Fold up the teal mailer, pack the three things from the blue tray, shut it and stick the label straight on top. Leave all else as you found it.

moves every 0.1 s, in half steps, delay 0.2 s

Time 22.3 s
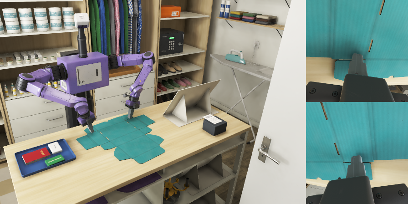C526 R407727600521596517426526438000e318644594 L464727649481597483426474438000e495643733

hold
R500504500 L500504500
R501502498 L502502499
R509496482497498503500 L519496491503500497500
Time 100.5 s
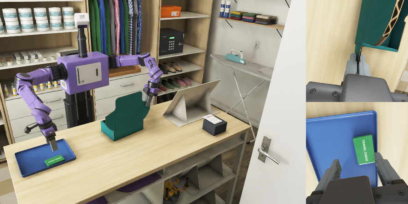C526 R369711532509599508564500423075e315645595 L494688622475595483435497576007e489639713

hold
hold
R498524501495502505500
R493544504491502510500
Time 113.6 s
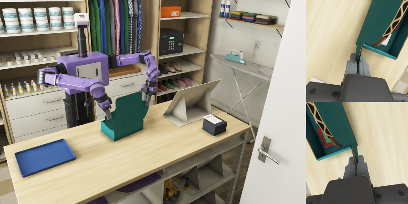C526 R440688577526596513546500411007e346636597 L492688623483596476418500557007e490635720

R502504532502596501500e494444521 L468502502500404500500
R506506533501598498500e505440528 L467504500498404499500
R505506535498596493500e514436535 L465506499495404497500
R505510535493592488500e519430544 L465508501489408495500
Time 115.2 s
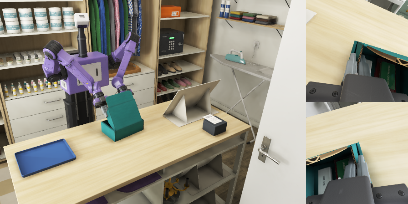C526 R434699598549558435418505442007e356604620 L473698632558558442432495427007e465604711

R496534509470498473500e465672391 L494538509471502476500e618692523
R495522505478500482500e466630431 L498528508480500480500e569642527
R495512503486500490500e478572467 Le532576519
L499508504497498495500
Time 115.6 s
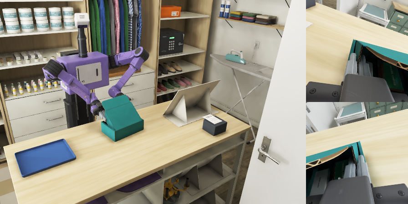C526 R432706601561531427422508438007e357629602 L470706634564531430428492431007e484632708

hold
R500500500500500500525 L502504501500498500525
L502504501
hold
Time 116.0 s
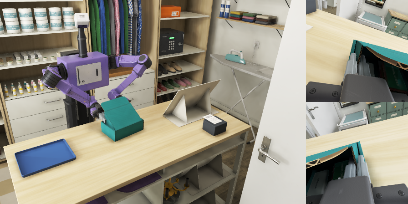C526 R432708601562524425422507438007e354639598 L470707635566524429428493431007e488642710

hold
R495502503505500505500e486490498 L497500503505502503500
R487496509512498516500e465480493 L493496511514502508500e510486532
R476488521525496531500e439456494 L484488523529504516500e517468552
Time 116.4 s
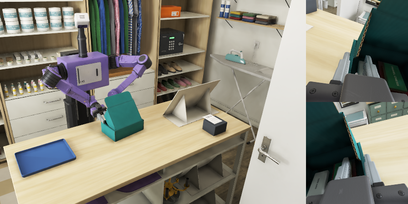C526 R432707601562524425422508438032e354639598 L470708635566524429428492431032e488643710

R464478534537492547500e418426503 L474482535545506526500e519446569
R451468530551486551496e376420507 L464470542556514529518
R442460509563480544500 L456460540563520527500
R441454474572476523500 L450444526561530512500
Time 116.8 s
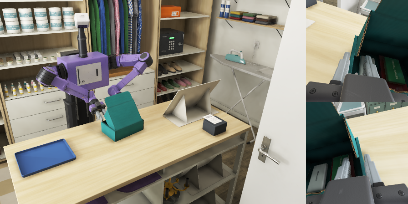C526 R428706604558543431422503437032e346633598 L468706638562540433427497431032e490638716

R444448438580476503496 L448430501554540490500
R469458413583478491500e331558521 L449422482547550469500e467432501
R505478402582480488496e427558503 L454418471544554460500e462440488
R550504406574480495500e523544477 L458418470542554459500e462446486
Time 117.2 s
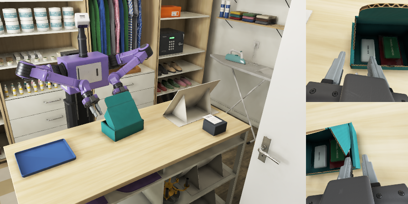C526 R418698602553576462429515431024e314628599 L460697643548567444417513445050e488625726

R586530417564480500496 L462418471540554459500e462450488
R607548431555480504500 L460420471540556459500e464456486
R611556440550480505496 L458422472539554461500e467464485
R606558450546482506500 L457428468539552463500
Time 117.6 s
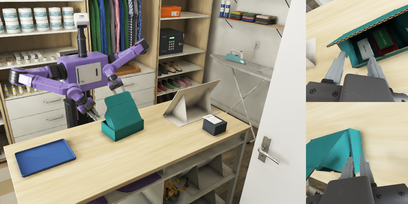C526 R423697585557582506438548438016e311637597 L452682638547570446413545481050e482615723

R597560462540484504497 L457444460535548468500
R592562475532488502500 L457460451534546474500
R579568498522492502497 L458476441534544480500e471502445
R565572521512496501500 L455488434535540484500e470514434
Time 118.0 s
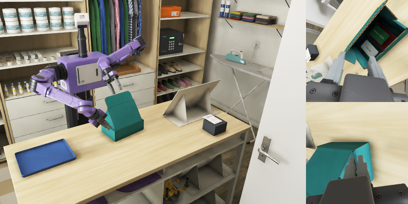C526 R441706576552578536443562447007e340648593 L444669633547572448426564521050e476610719

R549570534 L457498435530536489500
R538562535 L461502444524530494500
R524542525 L475504462516520496500
R513524514
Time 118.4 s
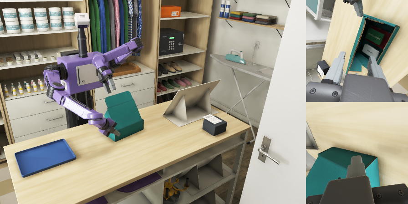C526 R454717577549574546444568452000e359659598 L437665622542578453441563551050e470612708

hold
hold
hold
hold
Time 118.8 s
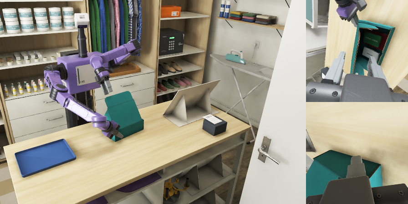C526 R457723580550574546444567452000e362662600 L434666617540580455447560561050e468613703

L500502500
hold
L499500502
hold
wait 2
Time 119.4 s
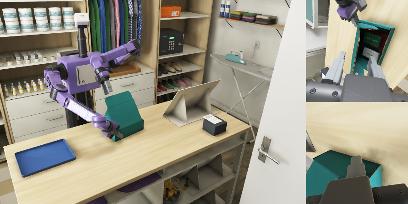C526 R457723580550574545444567451000e362662600 L434666617540580455447560560050e468613703

R495502505500496500500 L507508489500498500500
R491502510 L514516477501498502500
R491502510500496500500 L523532467501496502500
L526544463e508530479
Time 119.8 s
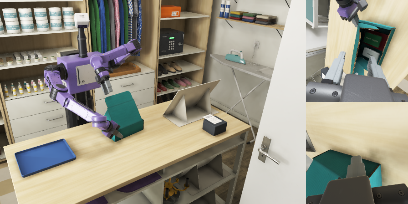C526 R456723581549574546445567451000e362662600 L434666616540580455447560560050e468613703

L525546469
L521540477500500500496
R500502500 L514526487
L505514495
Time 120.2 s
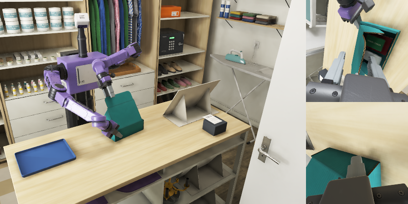C526 R456723582548574546445567450000e360661599 L439673610540581457445559560050e469618699

L500506500499500502496
hold
L500502500500500500496
hold
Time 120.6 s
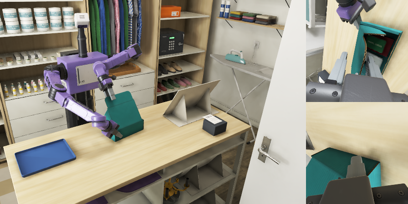C526 R455723582549574546445567450000e360661599 L440675609539581457445559560042e469620698

L500500500500500500496
hold
L500500500500500500496
L500502500
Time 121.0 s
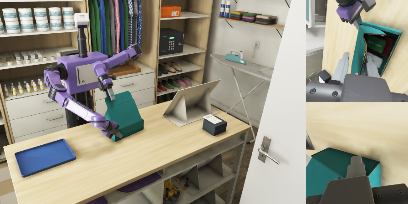C526 R456723582548574547445567450000e360661599 L440675609539581457445558560034e469620698

L500502500500500500496
hold
L500502500500500500496
hold
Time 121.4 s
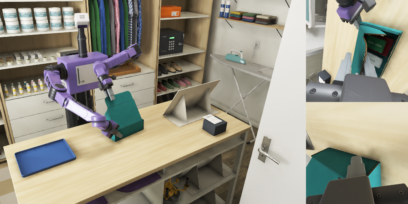C526 R456723582548574547445567450000e360661599 L440675609539581457445558560026e469620698

L500504500500500500496
hold
L499502502500500500496
hold
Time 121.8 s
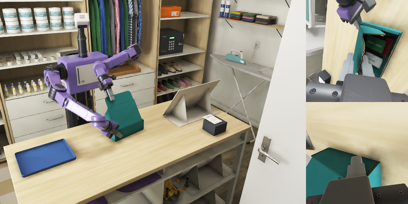C526 R456723582548574547445567450000e360661599 L440675609539581457445558560018e469620698

L500502500498500499497
L500502500
L500502500500500500497
hold
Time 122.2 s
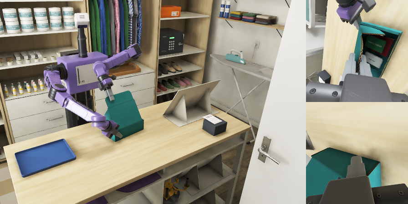C526 R456723582548574547445567450000e360661599 L440675609539581456445559560010e469620698

L500502500500500500497
hold
hold
hold
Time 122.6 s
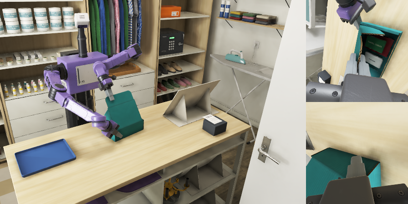C526 R456723582548574547445567450000e360661599 L440675609539581456446559560007e469620699

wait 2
L499504504491500494500
L497506505481498485500e495490503
L494512509468498471500
L494516509458498462500
L494520509450500454500e455472484
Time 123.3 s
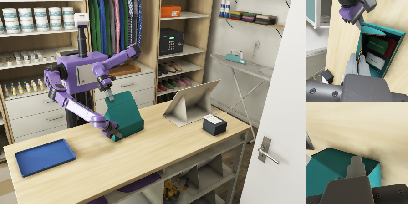C526 R456723582549574547445567450000e360661599 L439675609544575451449566556007e469619699

L496524509447500451500e440480470
L498526506443498448500e424490453
L503528503444498446500e406502440
L506530500444496446500e402524431
